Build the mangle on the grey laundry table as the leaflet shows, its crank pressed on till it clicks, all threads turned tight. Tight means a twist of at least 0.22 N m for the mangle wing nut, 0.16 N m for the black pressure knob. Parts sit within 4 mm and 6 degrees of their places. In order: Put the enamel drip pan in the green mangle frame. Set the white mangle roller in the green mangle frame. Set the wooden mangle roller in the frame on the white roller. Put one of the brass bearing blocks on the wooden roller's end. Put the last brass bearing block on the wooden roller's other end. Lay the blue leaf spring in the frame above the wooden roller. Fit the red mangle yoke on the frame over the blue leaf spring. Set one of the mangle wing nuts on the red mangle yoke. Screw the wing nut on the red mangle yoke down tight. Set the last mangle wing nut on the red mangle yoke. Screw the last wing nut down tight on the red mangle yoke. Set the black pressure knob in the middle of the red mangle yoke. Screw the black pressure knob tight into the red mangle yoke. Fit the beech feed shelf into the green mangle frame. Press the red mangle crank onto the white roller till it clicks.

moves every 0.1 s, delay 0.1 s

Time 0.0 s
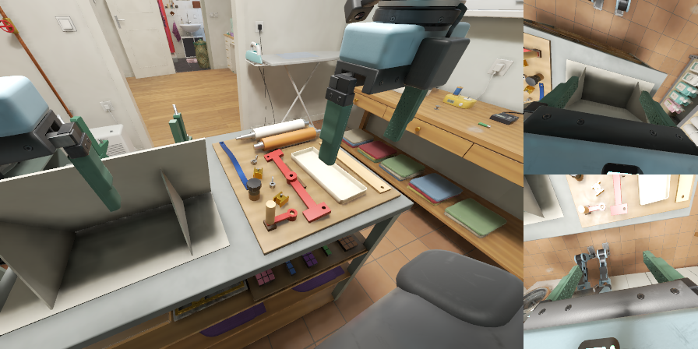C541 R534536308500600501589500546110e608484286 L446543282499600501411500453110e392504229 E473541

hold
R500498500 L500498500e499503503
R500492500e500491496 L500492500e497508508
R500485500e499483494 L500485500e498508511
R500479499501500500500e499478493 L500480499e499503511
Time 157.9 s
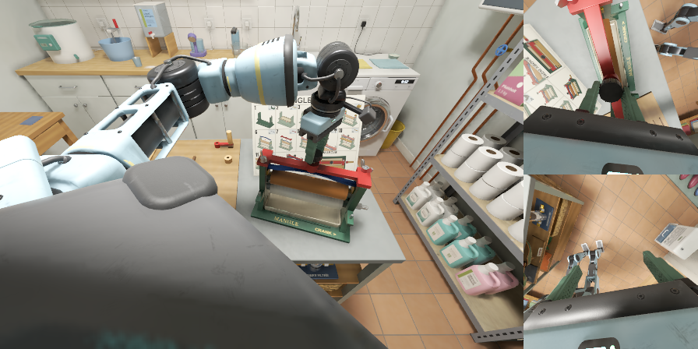C546 R605565216500600500572500430110e601507139 L535585352501600499424500434038e458542354 E545546

L500500502499553499500
L500500502500553499500
L501500502500553499500e501498500
L501500501500552499500
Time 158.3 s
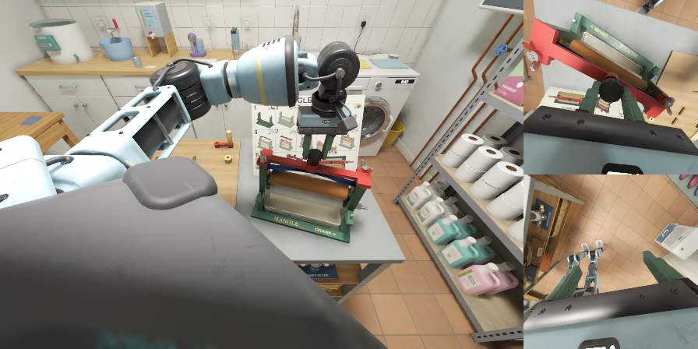C546 R605565216500600500572500430110e601507139 L535585352499600498400500509038e459544354 E545546

L501500501500553498500
L501500501499553498500
L501500501499553498500
L501500501499553498500
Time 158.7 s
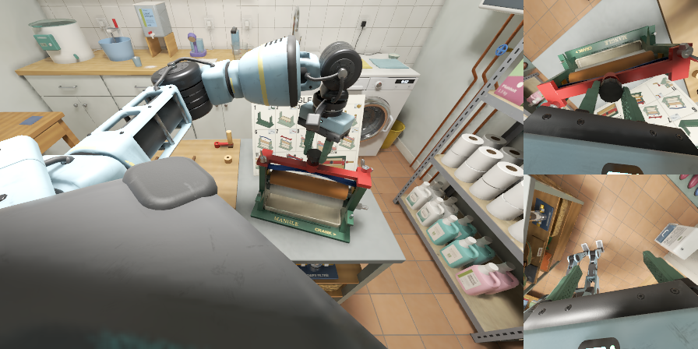C546 R605565216500600500572500430110e601507139 L535585351498600499437500577038e460543354 E545546

L501500501499549498510e499498500
L500500501499530499508
L500500501499511499500
hold
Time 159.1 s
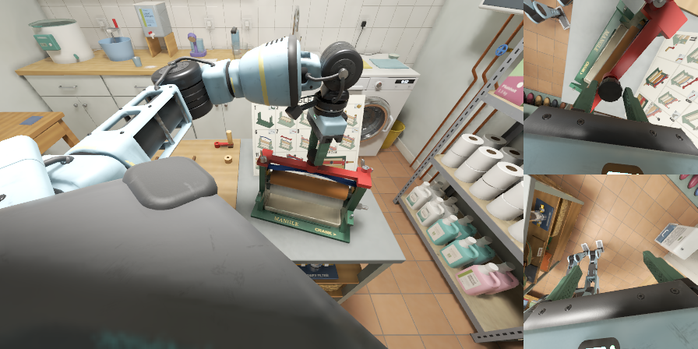C546 R605565216500600500572500430110e601507139 L535585352498600499489501599046e460543354 E545546

L500500500500496499500
L500500500500477500500
L500500500500456501500
L500500500500447501500
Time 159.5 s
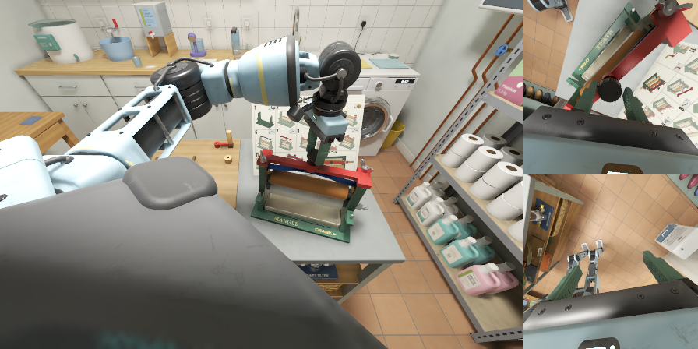C546 R605565216500600500572500430110e601507139 L535585352499600499466501594046e460543354 E545546

L500500501500445501500
L499500501500446501500
L499500500501445501500
L499500500501445501500e497496500
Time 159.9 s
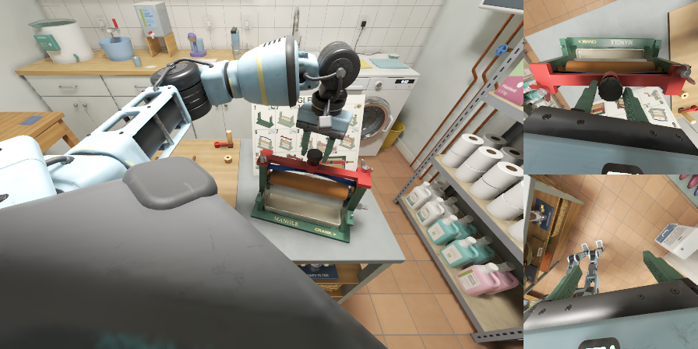C546 R605565216500600500572500430110e601507139 L535585352499600498408500539046e459544354 E545546

L500500500500445500500
L500499500500445500500
L499500499500445501500
L499500499500446501500
